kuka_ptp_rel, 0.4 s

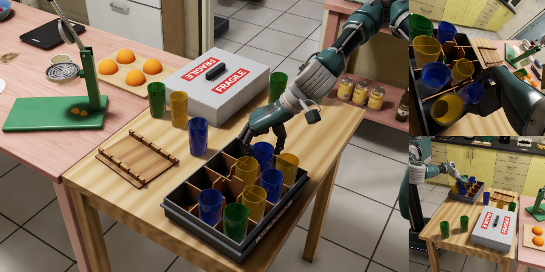R joints 99 55 -113 135 49 -56 65, 426 -73 98, -1 -1 -100, 87 48 -1, 50, tips 15 13 124, 24 79 125, 6 77 125, -10 42 56, -22 42 51. Torso joints 632. Camera 130 726 832, 39 -67 -63, -87 -50 0

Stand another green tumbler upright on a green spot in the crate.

PTP_REL {A1 4.80, A2 2.46, A3 1.49, A4 0.85, A5 7.86, A6 -0.34, A7 -5.43}
GRIP(65.5)
SET_thumb({thumb_x 0.1, thumb_y -5.2, thumb_z 0.0})
SET_index({index_x 0.0, index_y 6.4, index_z 0.0})
SET_middle({middle_x 0.0, middle_y 8.0, middle_z 0.0})
SET_ring({ring_x 0.4, ring_y -1.6, ring_z 6.3})
SET_little({little_x 0.4, little_y -1.6, little_z 4.2})
SET_torso({t1 1.5})
